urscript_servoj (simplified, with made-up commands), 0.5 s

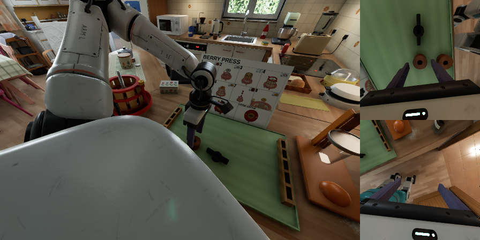R joints -12 130 47 106 137 -102 43, 330 -280 347, 0 0 -100, 0 -100 0, 128. L joints -30 122 20 130 -76 62 -12, 335 307 66, 0 0 -100, -89 -46 0, 75. Torso joints 398. Base. Head 58 44. Camera 114 70 471, 38 61 -69, 85 -53 0
right: servoj([-0.2103, 2.2766, 0.8201, 1.8488, 2.3984, -1.7839, 0.7496])
right: rq_move(0)
left: servoj([-0.5233, 2.1355, 0.3428, 2.2713, -1.3315, 1.0869, -0.2120])
left: rq_move(106)
set_torso([0.398])
set_base([0.000, 0.000, 0.0000])
set_head([1.0096, 0.7682])

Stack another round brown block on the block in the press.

right: servoj([-0.2099, 2.2757, 0.8201, 1.8492, 2.3984, -1.7842, 0.7498])
left: servoj([-0.6211, 2.1532, 0.3242, 2.2656, -1.4165, 1.0006, -0.1814])
left: rq_move(126)
set_base([0.000, 0.000, -0.0003])
set_head([1.0077, 0.7682])
